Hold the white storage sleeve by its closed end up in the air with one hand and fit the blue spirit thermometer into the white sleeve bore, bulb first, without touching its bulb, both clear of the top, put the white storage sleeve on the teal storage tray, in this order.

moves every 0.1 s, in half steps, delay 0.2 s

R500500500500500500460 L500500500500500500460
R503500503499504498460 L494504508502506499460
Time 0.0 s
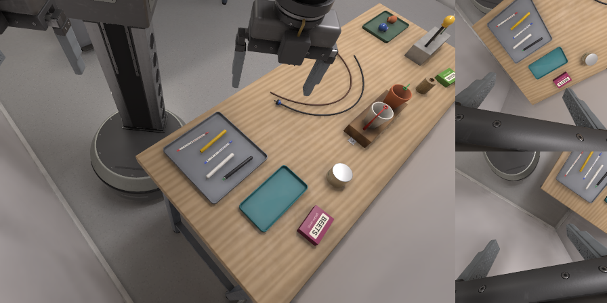C559 R435576331500600500600500495110e380499370 L527576329500600500600500495110e538497392

R505498509497512497460e491492505 L483512520503514497460
R512498516493526492460e479490503 L469526540505530496460
R515496524491540487460e468492496 L456538556509548495460
R521496530490552482460 L450552570513562494460e515514495
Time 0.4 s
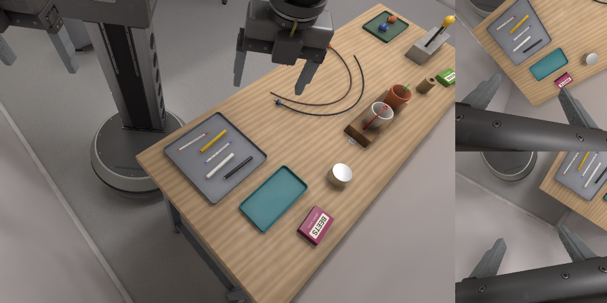C559 R436576332502600498599498487071e378498370 L524579333502600502599499486080e539497393

R523496530490562477461 L448562571516572491500e510516481
R525496529491566474500 L456568562516568494500
R525496526493564474500 L468566549516558497500e500516466
R521496521496554477500 L481554533511538498500e508526467
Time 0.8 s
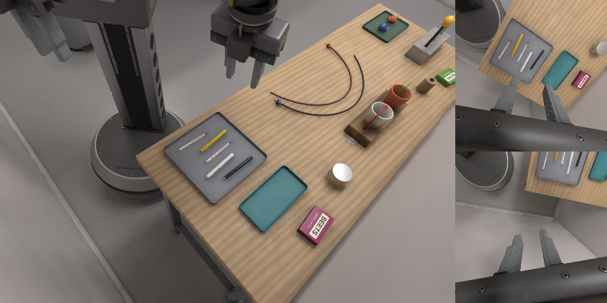C559 R441575338513598488586482451018e370498367 L515590346509599509583497444040e540500390

R516498515499540480500 L490540519506522500500e515530471
R509500511499524487500 L498524507e512522484
Le508510493
hold
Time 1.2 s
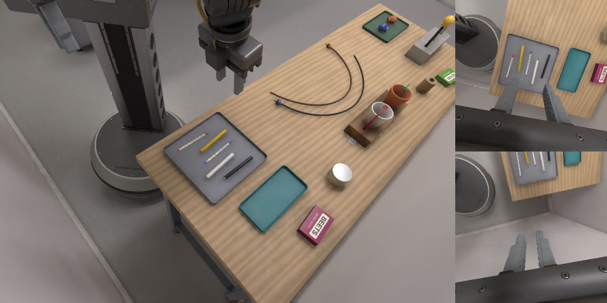C559 R444575341522596481565471430018e367499365 L512599350512599512571500430040e542504385

R498498501500500500500 L498500501
hold
R500500500
R500506500e500508500 L500506500e497506500
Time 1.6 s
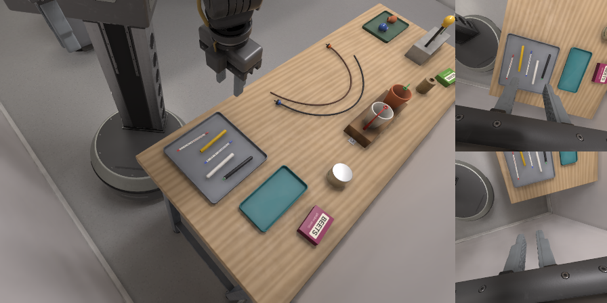C559 R444575342522596481564471429018e367499364 L512599350511599512571500430040e542505385

R500516500e500516500 L500514500e497516500
R500528500e500528500 L500526500e499528498
R499538498e500536500 L500536500e499538498
R500548500e499546498 L500548500e499546496
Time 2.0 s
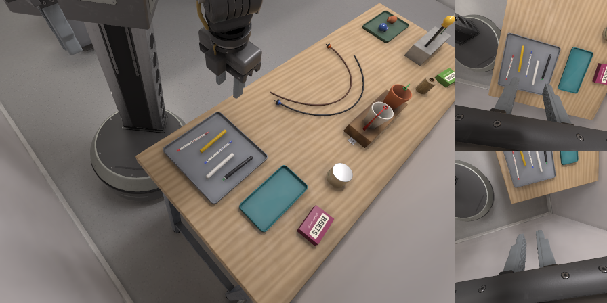C559 R444578342522596481564471429018e367502364 L512602350511599512571500430040e542507385

R500556500e500550497 L500556500e499550493
R500552500e500548497 L500552500e500548494
R499546498e499546498 L500546500e500546497
R500542500e500544500 L500542500e499544498
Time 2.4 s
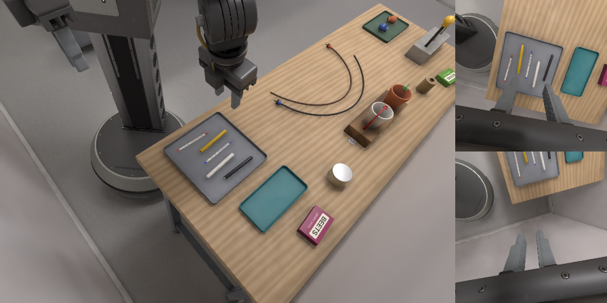C559 R444588342522596481564471429018e367511364 L512612350511599512571500430040e542516384

R498540501e498544501 L498542501e497544500
R498542501e498544501 L498544501e499544498
R500546500e500546500 L500546500e499546498
R500546500e500546500 L500544500e499546498
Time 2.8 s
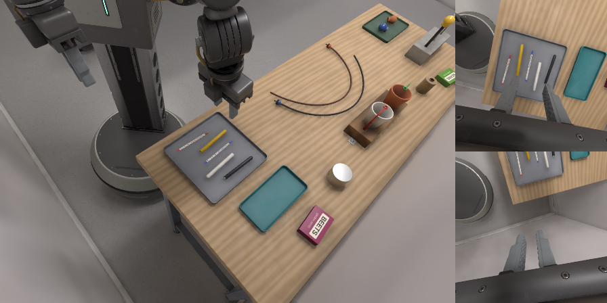C559 R444596342522596481564471429018e367520364 L512620350511599512571500430040e542525384

R500546500e500546500 L500546500e499546498
R500544500e500546500 L500544500e500546500
R500542500e500544503 L500542500e500544500
R500544500e500544500 L500542500e500544500
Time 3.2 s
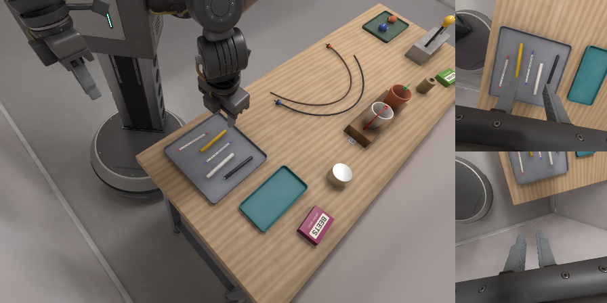C559 R444605342522596481564471429018e367529364 L512629350511599512571500430040e542534384

R500542500e500544500 L500542500e499544498
R498544501e500544500 L498544501e499544498
R500544500e498544501 L498544501e499544498
R498544501e498544501 L498544501e499544498
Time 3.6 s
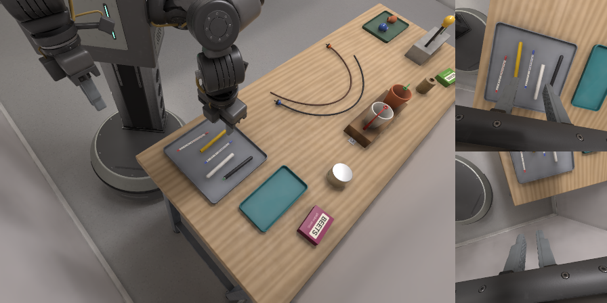C559 R444614342522596481564471429018e367537364 L512638350511599512571500430040e542542384

R500544500e500544500 L500544500e499544498
R500542500e500544500 L500542500e499544498
R500542500e500544500 L500540500e500544500
R500542500e498544501 L500542500e500544500
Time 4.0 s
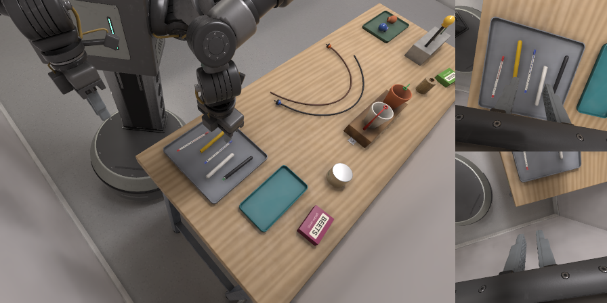C559 R444622342522596481564471429018e367546364 L512646350512599512571500430040e542551384

R498540501e500544503 L500540500e498544501
R500532500e498540507 L500534500e497540505
R500522500e500528506 L500522500e497528505
Le498514501
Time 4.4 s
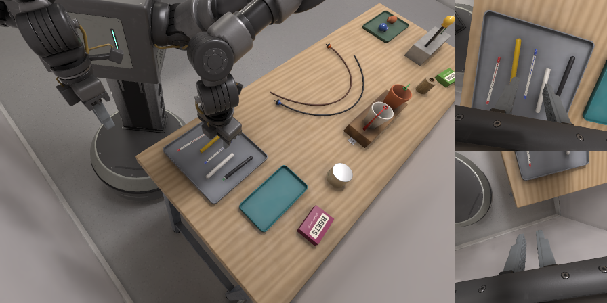C559 R444630342522596481564471429018e367554364 L512654350511599512571500430040e542559385

hold
hold
hold
hold
